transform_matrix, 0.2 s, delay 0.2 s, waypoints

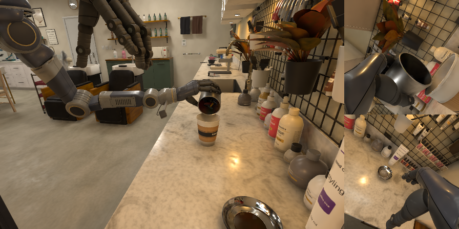R 493 34 356, 0 0 -100, 100 0 0, 96, tips 15 -12 123, 21 106 124, 4 106 125, -13 107 122, -28 104 102. L 647 453 161, 80 39 -46, -56 20 -80, 74, tips 16 -6 126, 21 -95 126, 4 -95 126, -13 -94 122, -28 -95 107. Camera 657 -238 381, -22 90 -38, 97 22 -4
right matrix: 0.000 1.000 -0.003 0.493 1.000 0.000 -0.002 0.034 -0.002 -0.003 -1.000 0.356; gripper: 0.096; thumb: 0.015 -0.012 0.123; index: 0.021 0.106 0.124; middle: 0.004 0.106 0.125; ring: -0.013 0.107 0.122; little: -0.028 0.104 0.102
left matrix: 0.221 -0.565 0.795 0.647 -0.899 0.199 0.391 0.453 -0.379 -0.801 -0.464 0.161; gripper: 0.074; thumb: 0.016 -0.006 0.126; index: 0.021 -0.095 0.126; middle: 0.004 -0.095 0.126; ring: -0.013 -0.094 0.122; little: -0.028 -0.095 0.107

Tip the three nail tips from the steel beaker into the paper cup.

right matrix: 0.000 1.000 -0.002 0.493 1.000 0.000 -0.001 0.034 -0.001 -0.002 -1.000 0.356
left matrix: 0.221 -0.564 0.795 0.647 -0.844 0.298 0.446 0.446 -0.489 -0.770 -0.410 0.164; gripper: 0.059; thumb: 0.015 -0.040 0.122; index: 0.020 -0.072 0.127; middle: 0.004 -0.086 0.126; ring: -0.012 -0.093 0.122; little: -0.028 -0.098 0.106
